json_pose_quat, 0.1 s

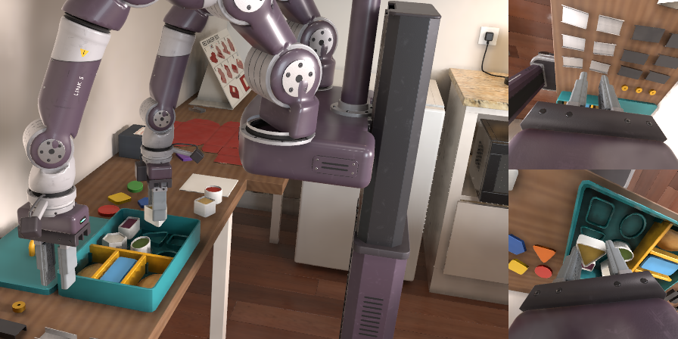R 344 22 84, 0 0 -100, -50 87 0, 46. L 360 424 147, -1 0 -100, 100 -1 -1, 24. Base. Camera -76 1163 669, 16 -92 -37, -98 -20 6
{"right": {"position": [0.344, 0.022, 0.084], "rotation": [0.000, -0.256, 0.967, 0.000], "gripper": 0.046}, "left": {"position": [0.360, 0.424, 0.147], "rotation": [0.003, -0.711, -0.703, 0.002], "gripper": 0.024}, "base": [0.000, 0.000, 0.000]}

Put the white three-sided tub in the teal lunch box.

{"right": {"position": [0.345, 0.022, 0.079], "rotation": [0.000, -0.252, 0.968, -0.001], "gripper": 0.036}}
